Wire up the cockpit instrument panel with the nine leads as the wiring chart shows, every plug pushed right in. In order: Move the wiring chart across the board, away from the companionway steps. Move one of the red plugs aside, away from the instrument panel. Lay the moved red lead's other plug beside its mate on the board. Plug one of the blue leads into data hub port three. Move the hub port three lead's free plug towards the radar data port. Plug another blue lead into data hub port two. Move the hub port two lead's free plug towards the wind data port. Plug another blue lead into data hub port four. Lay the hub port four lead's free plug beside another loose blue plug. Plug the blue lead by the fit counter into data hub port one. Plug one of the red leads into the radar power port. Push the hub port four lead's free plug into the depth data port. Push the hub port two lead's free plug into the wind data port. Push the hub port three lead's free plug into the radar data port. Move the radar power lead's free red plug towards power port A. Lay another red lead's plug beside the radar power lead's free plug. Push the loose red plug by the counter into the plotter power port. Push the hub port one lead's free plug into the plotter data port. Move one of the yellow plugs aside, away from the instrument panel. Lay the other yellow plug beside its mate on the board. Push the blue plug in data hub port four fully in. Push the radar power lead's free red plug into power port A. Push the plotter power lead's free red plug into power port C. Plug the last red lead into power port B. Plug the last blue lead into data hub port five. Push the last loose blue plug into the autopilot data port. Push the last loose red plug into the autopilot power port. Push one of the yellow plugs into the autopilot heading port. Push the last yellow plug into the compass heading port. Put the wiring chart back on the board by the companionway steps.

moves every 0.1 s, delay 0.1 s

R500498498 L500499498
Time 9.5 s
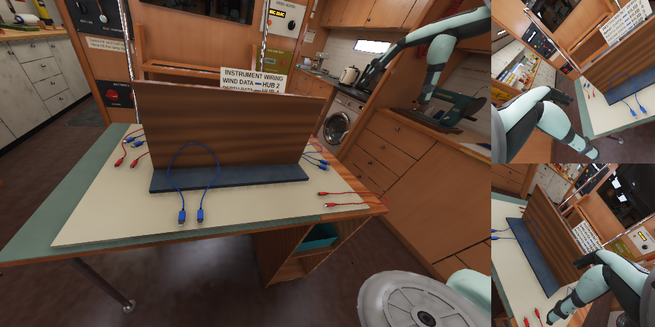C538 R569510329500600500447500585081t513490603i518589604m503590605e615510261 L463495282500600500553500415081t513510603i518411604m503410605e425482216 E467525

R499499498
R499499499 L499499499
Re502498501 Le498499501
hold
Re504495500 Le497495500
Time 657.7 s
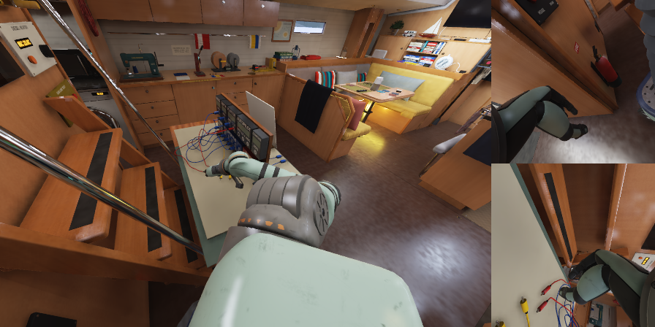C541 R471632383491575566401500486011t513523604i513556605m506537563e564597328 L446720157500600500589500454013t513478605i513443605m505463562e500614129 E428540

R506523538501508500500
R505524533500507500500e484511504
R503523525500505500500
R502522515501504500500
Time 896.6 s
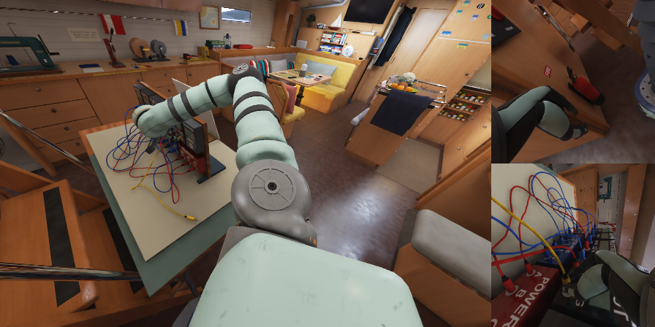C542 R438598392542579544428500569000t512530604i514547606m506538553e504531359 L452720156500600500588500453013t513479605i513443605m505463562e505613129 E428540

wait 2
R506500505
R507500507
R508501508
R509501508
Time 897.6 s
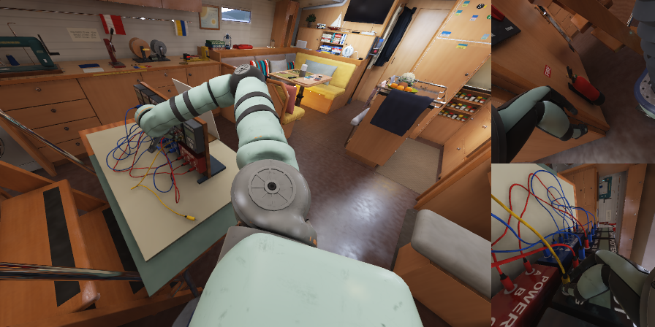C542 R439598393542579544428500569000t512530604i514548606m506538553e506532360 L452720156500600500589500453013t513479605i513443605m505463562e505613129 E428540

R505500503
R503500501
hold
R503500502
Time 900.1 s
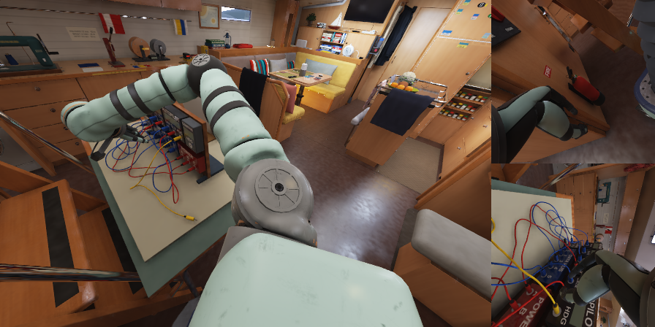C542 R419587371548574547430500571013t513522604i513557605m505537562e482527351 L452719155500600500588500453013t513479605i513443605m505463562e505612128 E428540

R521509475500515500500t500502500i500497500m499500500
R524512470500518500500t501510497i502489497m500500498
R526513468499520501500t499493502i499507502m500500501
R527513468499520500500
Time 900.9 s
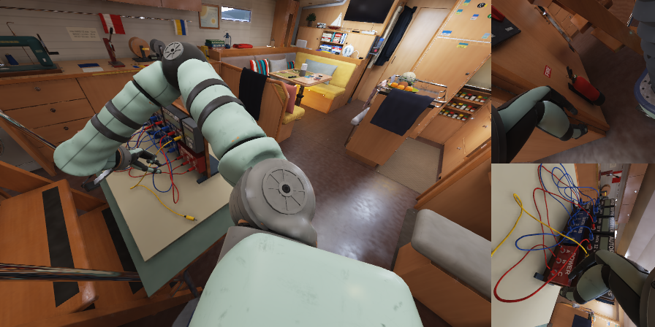C542 R438599347563576518474499596010t512523605i513555605m505537562e472522343 L452719155500600500588500453013t513479605i513443605m505463562e505612128 E428540

R527532481499520500500
R528535483499520500500
R528536484499519500500
R525535485499518500500
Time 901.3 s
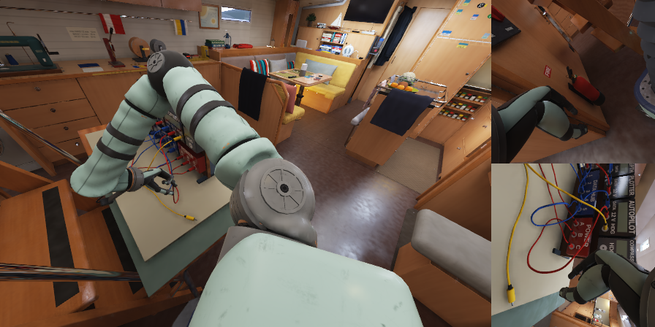C542 R451613337565576498504500600011t512523605i513555605m505537562e466526341 L452719155500600500588500453013t513479605i513443605m505463562e505612128 E428540

R521534488500515500500e495527504
R515530492500510500500
R509526495499506501500
R504518498499503501500
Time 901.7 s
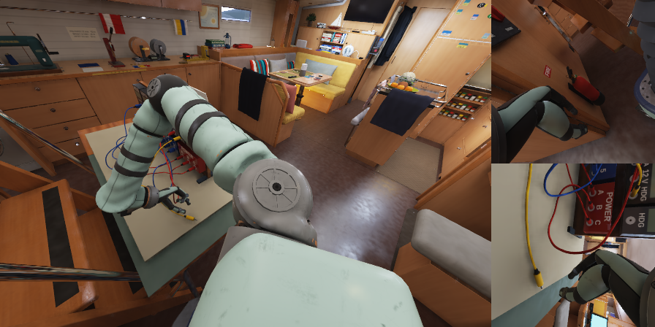C542 R459629331564575484525499597011t512523605i513555605m505537562e463537341 L452719155500600500588500453013t513479605i513443605m505463562e505612128 E428540

R502511499
R501505499
hold
hold
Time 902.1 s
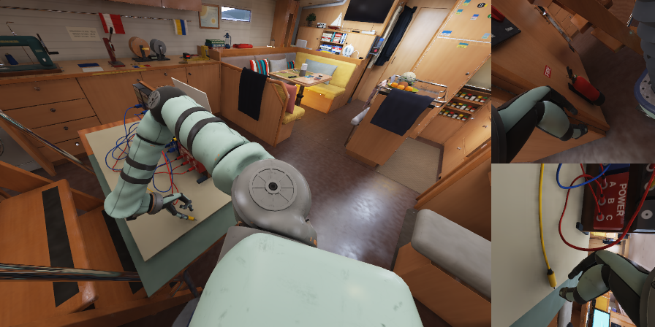C542 R460635331563575481528500596011t512523605i513555605m505537562e462542341 L452719155500600500588500453013t513479605i513443605m505463562e505612128 E428540

hold
hold
hold
R501504500502500500500
R500510500503500499500
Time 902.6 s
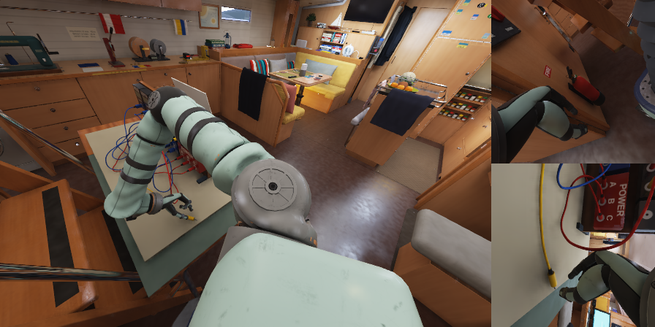C542 R460635331563575481528500596011t512523605i513555605m505537562e462542341 L452719155500600500588500453013t513479605i513443605m505463562e505612128 E428540

R500514500503500499500
R500515500503500500500
R501512499502500500500
R501507500
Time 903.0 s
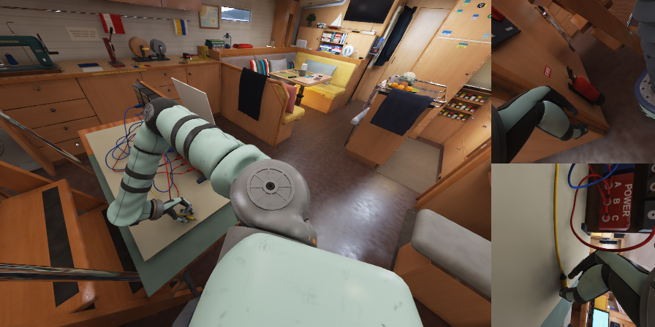C542 R460642331564575485528495596011t512523605i513555605m505537562e459547339 L452719155500600500588500453013t513479605i513443605m505463562e505612128 E428540

R501503500
Rt503500500
hold
Rt503505500i501495500
hold
Ri501494500
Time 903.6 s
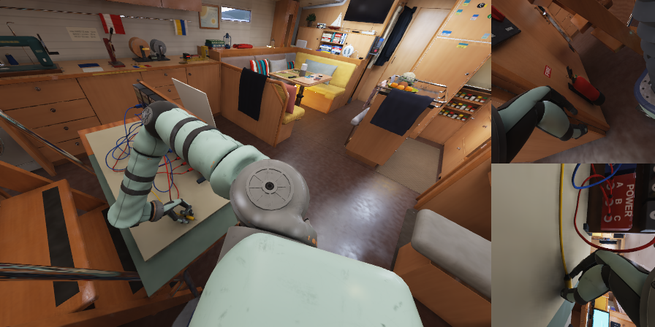C542 R459643331564575485528495596010t510523604i513556605m505537562e458549338 L452719155500600500588500453013t513479605i513443605m505463562e505612128 E428540

Rt503507500i501492500
Ri501492499
Rt502507500i501490499
Rt503508499i502489498
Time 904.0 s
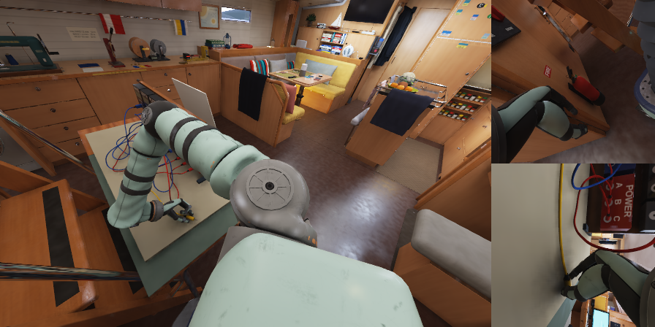C542 R459643331564575486528495596007t510526605i512554607m505537562e458549338 L452719156500600500588500453013t513479605i513443605m505463562e505612128 E428540

Rt503509499i502488498
Rt502506499
Rt502507498i502488497
Rt503510496i503484495m500500497
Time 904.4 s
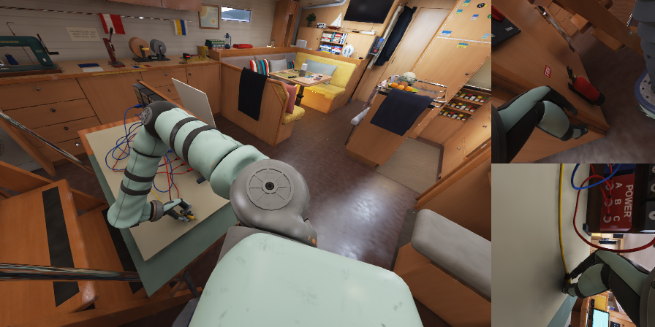C542 R459643331564575486528495596002t511530605i513552607m505537562e458549338 L452719155500600500588500453013t513479605i513443605m505463562e505612128 E428540

Rt503513495i503481493
Ri503482494
Ri503481494m500500497
hold
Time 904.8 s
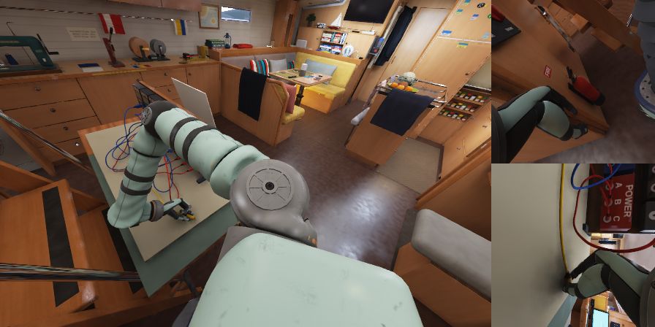C542 R459643331564575486528494596000t511531604i513551607m505537560e458549338 L452719155500600500588500453013t513479605i513443605m505463562e505612128 E428540

hold
R503499499t502513496i503480493m500500497
R503495499
R501486500499498500500
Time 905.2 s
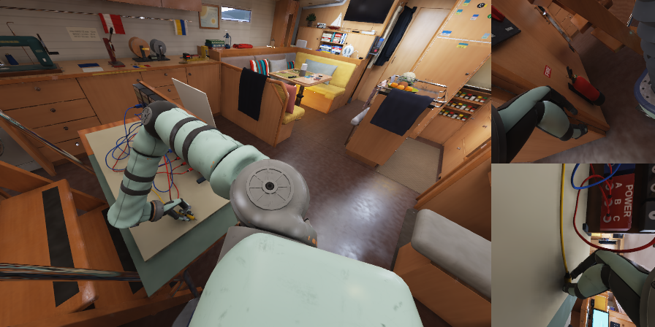C542 R460643331564575486528495596000t511531605i513551607m505537557e458549338 L452719155500600500588500453013t513478605i513443605m505463562e505612128 E428540

R500476500499496500500t502511497i503486496m500500498
R499469500499494500500t502511497i502488496
R498464500499491500500t502512496i502487496m500501498e509472504
R498460500498489499500t502515495i502486495e511471504
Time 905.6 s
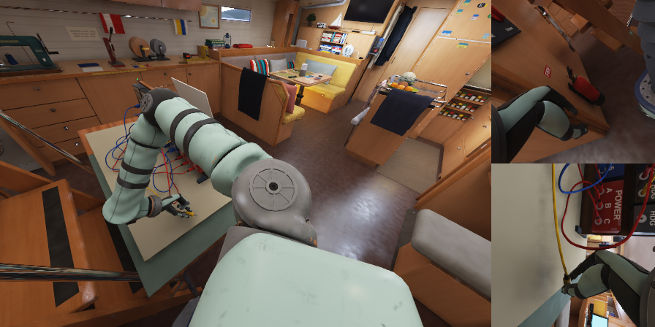C542 R459634331565575488522496597001t511529605i513549607m505537554e460540339 L452719155500600500588500453013t513479605i513443605m505463562e505612128 E428540

R497459501498488499500t502516495i502485495
R495461505498486499500i503484494
R492463508498484498500
R489466513499481499500
